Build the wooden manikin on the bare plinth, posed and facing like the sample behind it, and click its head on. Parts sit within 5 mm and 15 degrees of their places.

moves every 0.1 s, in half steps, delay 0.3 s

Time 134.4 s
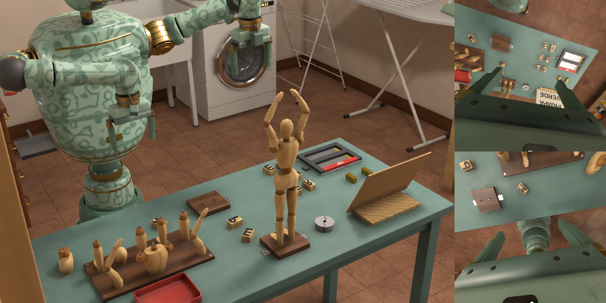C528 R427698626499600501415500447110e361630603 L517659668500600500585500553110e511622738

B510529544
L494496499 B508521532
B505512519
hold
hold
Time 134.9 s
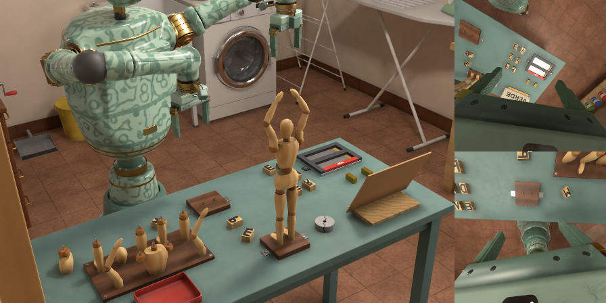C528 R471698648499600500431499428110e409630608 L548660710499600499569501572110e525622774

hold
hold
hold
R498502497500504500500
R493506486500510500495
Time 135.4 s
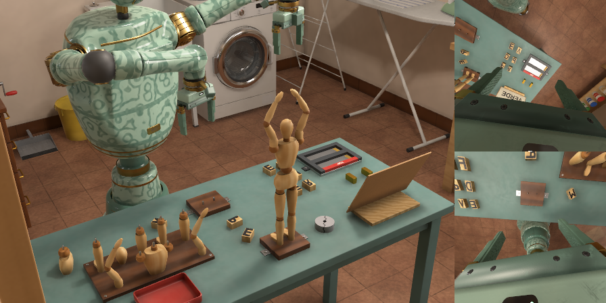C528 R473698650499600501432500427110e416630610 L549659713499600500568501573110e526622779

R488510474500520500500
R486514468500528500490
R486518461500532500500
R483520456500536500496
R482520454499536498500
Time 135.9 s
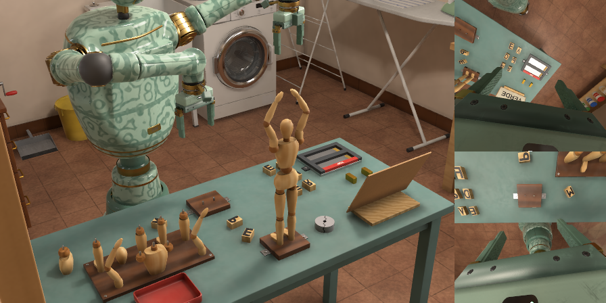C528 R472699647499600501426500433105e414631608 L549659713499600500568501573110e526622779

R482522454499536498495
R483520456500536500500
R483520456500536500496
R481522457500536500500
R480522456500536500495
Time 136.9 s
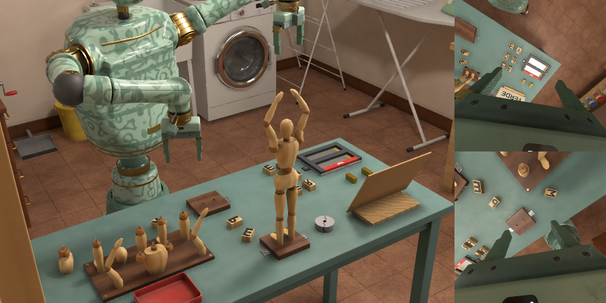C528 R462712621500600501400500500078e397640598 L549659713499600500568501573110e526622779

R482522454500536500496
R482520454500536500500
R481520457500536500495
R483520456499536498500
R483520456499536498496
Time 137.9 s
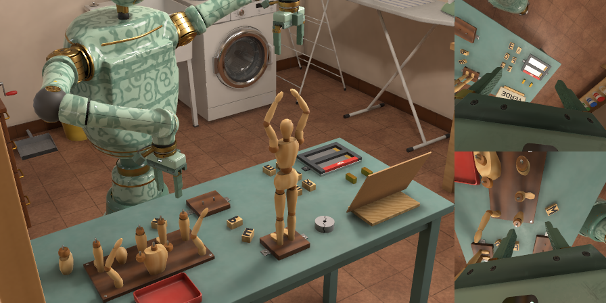C528 R453724597500600501424500565055e384649595 L549659713499600500568501573110e526622779

R486516464500530500500
R491512475500522500500
R493506486500512500500
R496502493
R499500498499502498500
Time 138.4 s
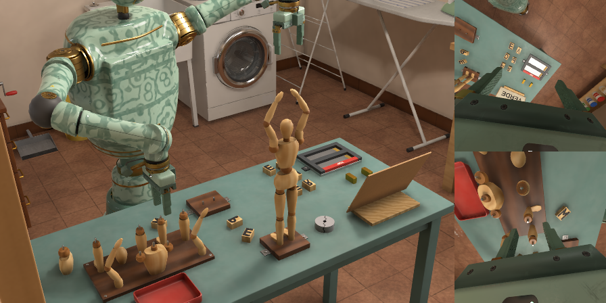C528 R448730585500600500448500585051e381653594 L549659713499600500568501573110e526622779

hold
hold
hold
R498508501
R497520499
R496538498
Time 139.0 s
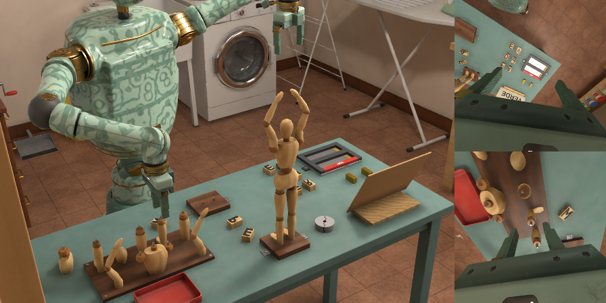C528 R448730584500600500452501588051e380654594 L549659713499600500568501573110e526622779

R496552498
R497560499
R497558499
R498546501
R500530500
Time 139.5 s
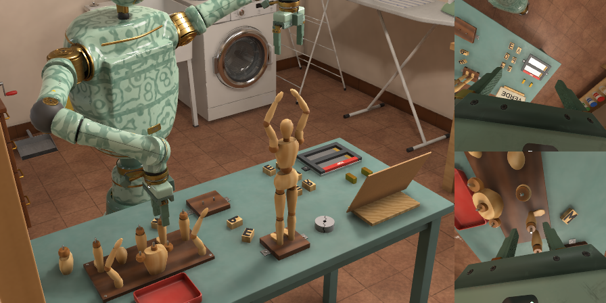C528 R447737584500600500452500587051e381658594 L549659713499600500568501573110e526622779

R500520500500500500500
R498516501
R500508500
hold
hold
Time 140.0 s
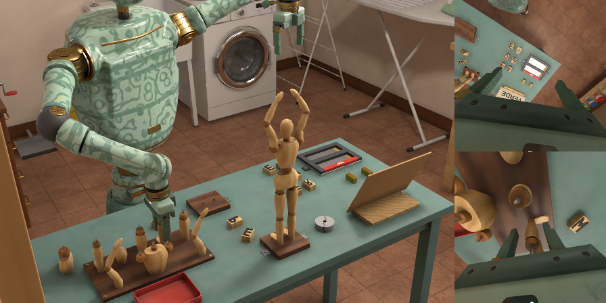C528 R447750584500600500451500587051e383664595 L549659713499600500568501573110e526622779

R498498501500500500460
R498500501500500500460
R500500500500500500464
hold
hold
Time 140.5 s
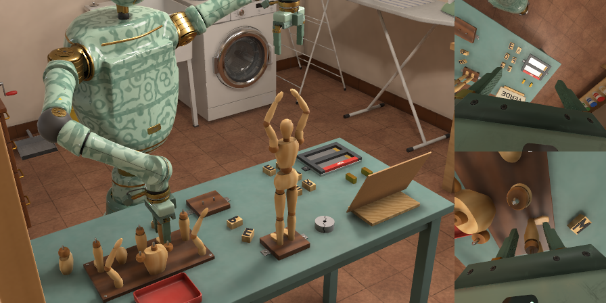C528 R447751584500600500451500587046e383665595 L549659713499600500568501573110e526622779

hold
R498488501
R498474501
R501458504
R504450517
R513456544
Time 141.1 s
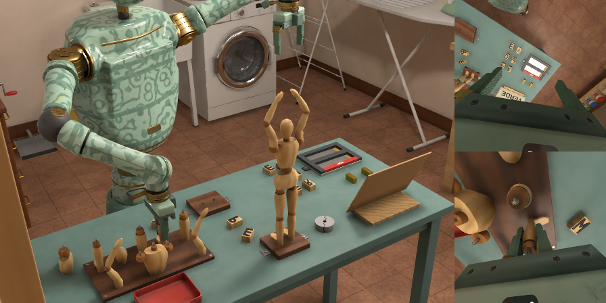C528 R447751584500600500451500587024e383664595 L549659713499600500568501573110e526622779

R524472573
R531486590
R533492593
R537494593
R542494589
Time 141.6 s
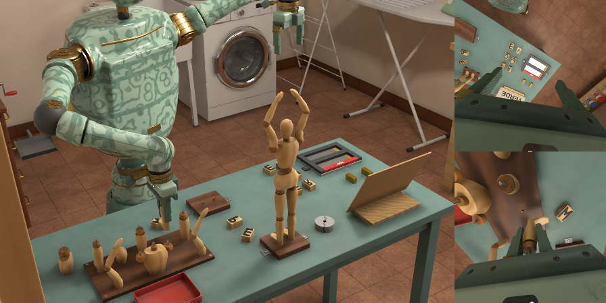C528 R450740593500600500451500587024e383659595 L549659713499600500568501573110e526622779

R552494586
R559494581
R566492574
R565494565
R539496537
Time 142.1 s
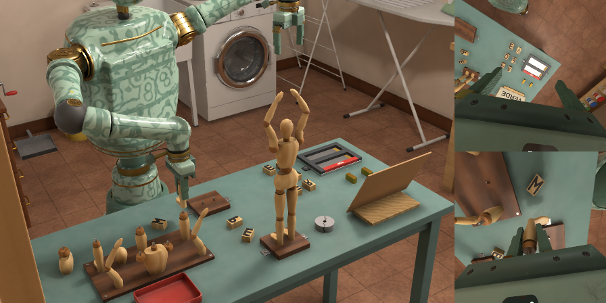C528 R462738618500600500451500587022e397660598 L549659713499600500568501573110e526622779

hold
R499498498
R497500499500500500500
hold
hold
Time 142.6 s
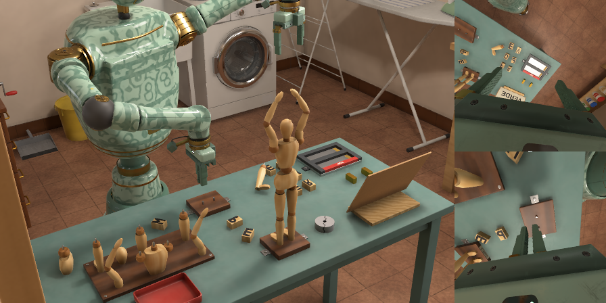C528 R475737631499600500452500587010e411661604 L550659714499600500568501573110e526622779

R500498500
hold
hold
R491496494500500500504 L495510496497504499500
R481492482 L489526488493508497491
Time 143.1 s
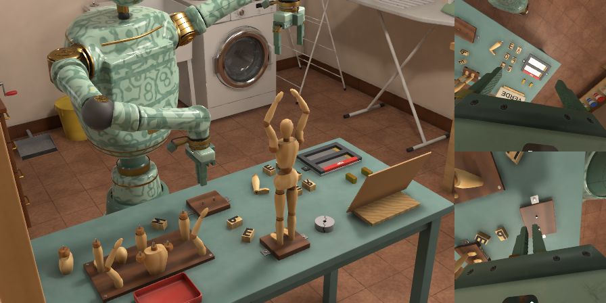C528 R475737631499600500452500587010e412661604 L550659713499600500568501573110e526622779

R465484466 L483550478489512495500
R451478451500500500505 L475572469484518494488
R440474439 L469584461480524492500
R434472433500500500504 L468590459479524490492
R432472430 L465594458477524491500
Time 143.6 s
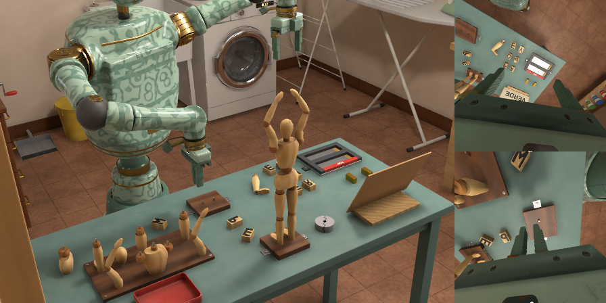C528 R470735626499600500452500587014e407659601 L547666711501600495572503570101e527626781

R432472430500500500504 L465594458476526489492
R433472432 L465592458476526489500
R431474433499500503505 L465592458477526491493
R432478430 L464592457477526491500
R431484428500500500504 L464594457477524491492e504544495
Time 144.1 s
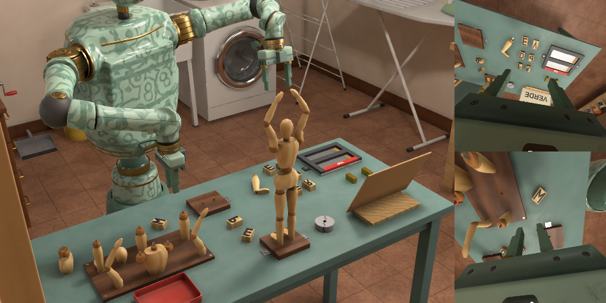C528 R453727608501600500452501588027e384653595 L539691699507596475586507551077e530641785

R429492429 L464592459477524491500e503542491
R431498428498500501505 L464592459476526489492e502550482
R431506428 L464594459478526488500e503554479
R432512430500500500504 L464592459479524490493
R432518430 L463586462480524492500
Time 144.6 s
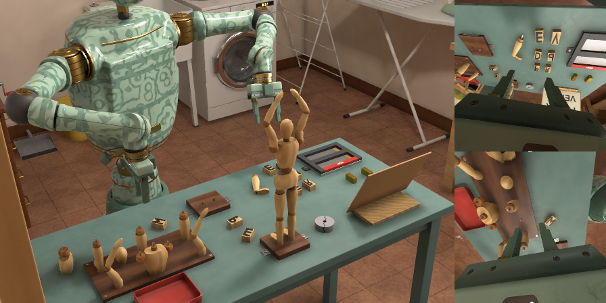C528 R433722589501600500451500587036e364650595 L529716688507588454596507528062e531654783

R431524433498500501504 L466576467480522492500
R438524438 L477556477484516494500
R446520447 L487534487491508497500
R462514461 L494516494
R477508477 L499504498499502498497
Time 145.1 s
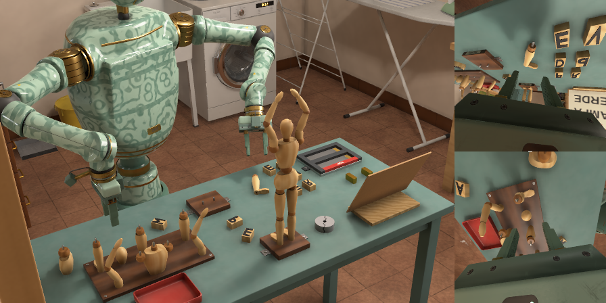C528 R414727569501600500451500587049e351652597 L519740677501577436600501504047e531670777

R489504491 L501500502500500500497
R496500498500500500500 L501500502
R500498500 L500500500500500500500
hold
hold
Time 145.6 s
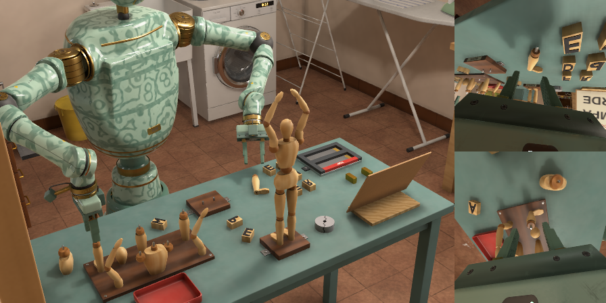C528 R405730560500600500451500587049e348653598 L518745675500574433600500500044e530673775

hold
hold
L499508496
L498518487500498500500
L499530477
L498540468500498500500
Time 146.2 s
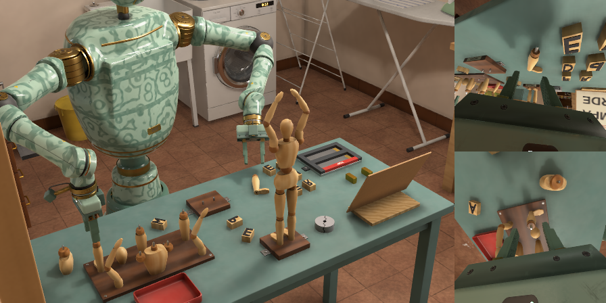C528 R405730560500600500451500587049e348653598 L518745675500574433600500500044e530674775

L500542464
L500540464
L500530471
L500520481
L499514488
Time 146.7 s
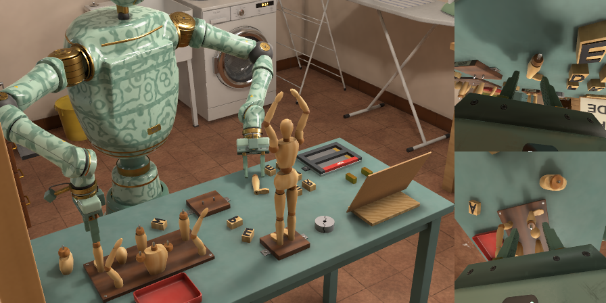C528 R405730560500600500451500587049e348653598 L518755667501574433600500501044e529680767

L499510491
L499506496
hold
hold
L501498502500500500463
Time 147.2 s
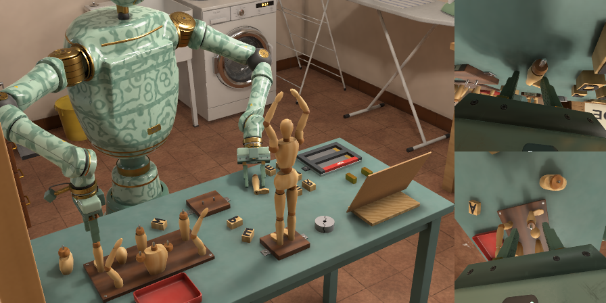C528 R405730560500600500451500587049e348653598 L518760662501574433600500501044e527685761

hold
hold
hold
hold
hold
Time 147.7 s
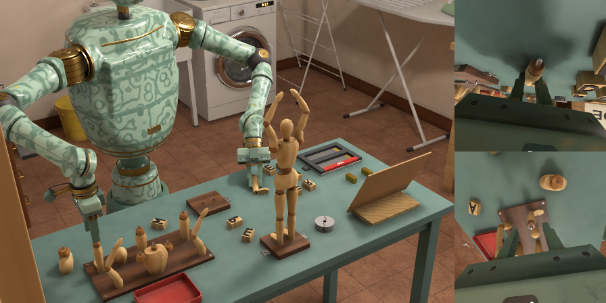C528 R405730560500600500451500587049e348653598 L518760662501574433600500501021e527685761

L498488501
L498472501
L500456500
L500444500e513462506
L500438500
L500440500
L500454500
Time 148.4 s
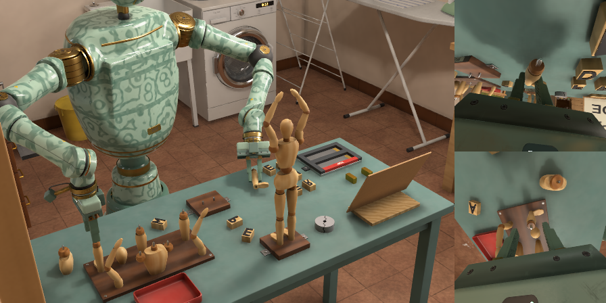C528 R405730560500600500451500587049e348653598 L518753662501574433600500502021e529682762

L500468500
L498482501
hold
hold
hold
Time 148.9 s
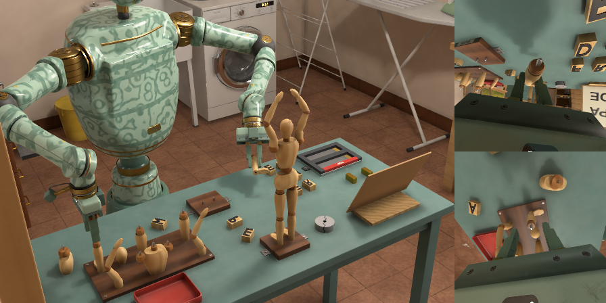C528 R405730560500600500451500587049e348653598 L518741662501574433600500501021e531673764

L500488500
L500472500
L493458497
L491452494501496502500
L488468493507488510500
L487486494510480519500
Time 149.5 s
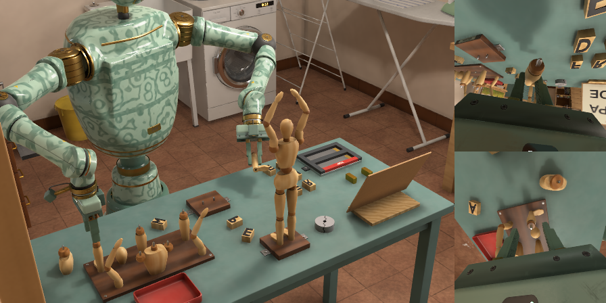C528 R405730560500600500451500587049e348653598 L518737662501574433600500501021e532671764

L487496494511476524500
L486500493513476523500
L483504492513476523500
L483506492513476523500e500492471
L482504491513476523500
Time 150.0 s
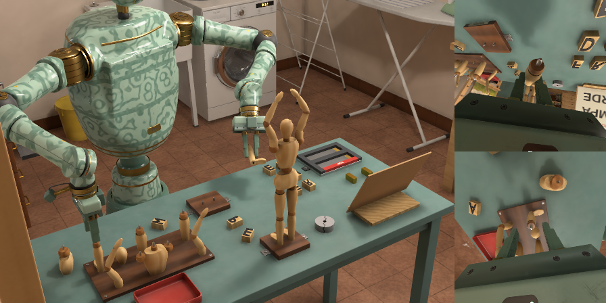C528 R405730560500600500451500587049e348653598 L515731660500579438598512515021e533668761

L482504491511476524500
L482506491511476524500
L480506492513476523500
L480504492513476523500
L481504489511476524500
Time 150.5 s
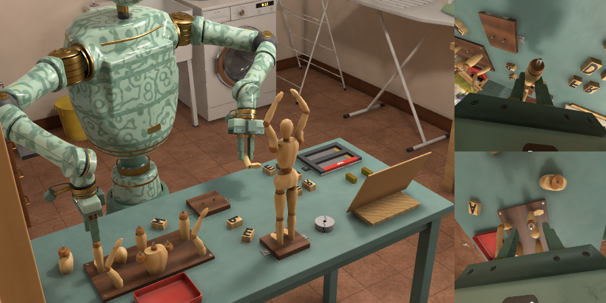C528 R405730560500600500451500587049e348653598 L510732658495585447588528537021e533667753

L481506489511476524500
L480506492513476523500
L480504492512476521500
L480504492512476521500
L479504490511476524500
